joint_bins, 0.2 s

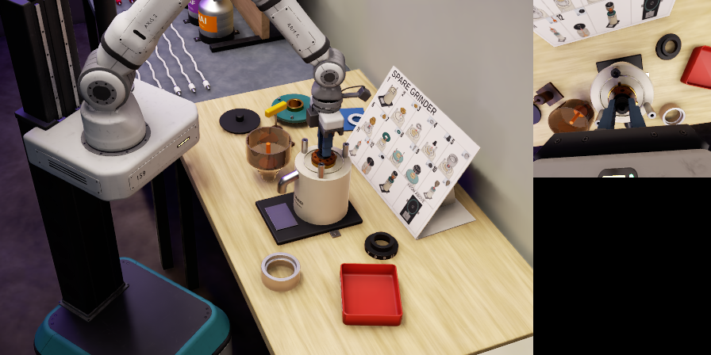R joints -32 32 111 0 37 -19, 486 262 206, 0 0 -100, 77 -64 0, 22. Torso joints 574. Base. Camera 1201 -1017 1343, -43 63 -64, 82 57 0

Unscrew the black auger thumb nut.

128 128 128 128 128 44 0 128 128 128 128
